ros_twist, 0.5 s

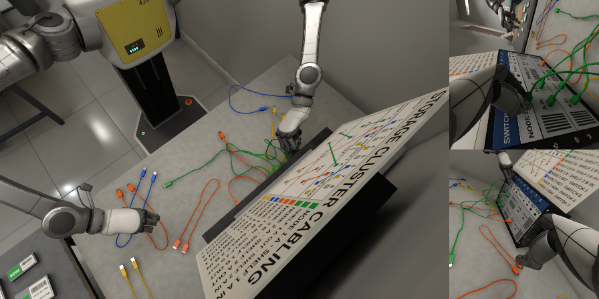R 620 -351 193, 13 22 -97, 66 71 25, 14, tips 15 29 134, 17 72 136, 7 47 80, -11 44 71. L 754 136 223, 65 -8 -75, 4 100 -8, 3, tips 16 -38 134, 17 -65 136, 7 -49 68, -11 -47 60. Base. Camera 830 -220 941, -29 24 -93, 65 76 -1

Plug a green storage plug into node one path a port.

right_twist: {linear: {x: -0.001, y: 0.000, z: 0.001}, angular: {x: 0.00, y: 0.00, z: 0.00}}
right_gripper: {position: 0.014}
right_thumb: {thumb_x: 0.000, thumb_y: 0.000, thumb_z: 0.000}
right_index: {index_x: 0.000, index_y: 0.000, index_z: 0.000}
right_middle: {middle_x: 0.000, middle_y: 0.000, middle_z: 0.000}
right_ring: {ring_x: 0.000, ring_y: 0.000, ring_z: 0.000}
left_twist: {linear: {x: 0.017, y: 0.001, z: -0.002}, angular: {x: 0.00, y: 0.00, z: 0.00}}
left_gripper: {position: 0.000}
left_thumb: {thumb_x: 0.000, thumb_y: 0.000, thumb_z: 0.000}
left_index: {index_x: 0.000, index_y: 0.000, index_z: 0.000}
left_middle: {middle_x: 0.000, middle_y: 0.000, middle_z: 0.000}
left_ring: {ring_x: 0.000, ring_y: 0.000, ring_z: 0.000}
cmd_vel: {linear: {x: 0.000, y: 0.000}, angular: {z: 0.000}}
